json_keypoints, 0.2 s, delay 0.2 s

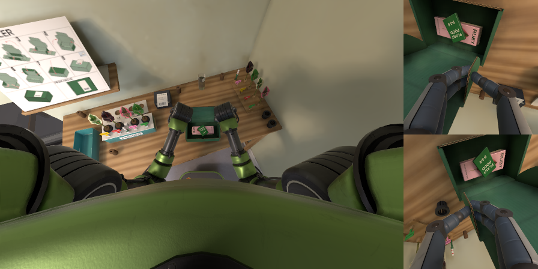R 473 -109 179, 38 26 -89, 5 95 30, 0, tips 0 -7 144, 12 6 145, -12 8 146. L 470 95 179, 39 -25 -89, -8 95 -30, 0, tips 0 7 143, 12 -6 146, -12 -7 146. Base. Head 0 69. Camera 87 0 910, 36 0 -93, 0 -100 0
{"right": {"points": [426.8, -139.7, 285.7, 472.4, -118.0, 176.3, 473.5, -99.0, 182.4], "thumb": [0.0, -7.2, 143.8], "index": [11.5, 5.8, 145.4], "middle": [-11.5, 8.2, 146.2]}, "left": {"points": [422.9, 124.3, 285.6, 468.7, 104.0, 176.1, 470.3, 85.0, 182.1], "thumb": [0.0, 7.3, 143.3], "index": [11.5, -6.1, 145.8], "middle": [-11.5, -6.9, 145.9]}, "base": [0.0, 0.0, 0.000], "head": [-0.001, 1.200]}

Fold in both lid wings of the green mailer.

{"right": {"points": [426.0, -137.8, 284.6, 472.7, -116.2, 175.7, 474.0, -97.2, 181.9], "thumb": [0.0, 13.1, 132.5], "index": [11.5, -12.3, 136.2], "middle": [-11.5, -8.9, 137.5]}, "left": {"points": [422.6, 123.2, 283.9, 469.1, 102.3, 174.8, 470.8, 83.4, 181.0], "thumb": [0.0, -12.4, 132.6], "index": [11.5, 12.3, 136.5], "middle": [-11.5, 10.4, 136.6]}}
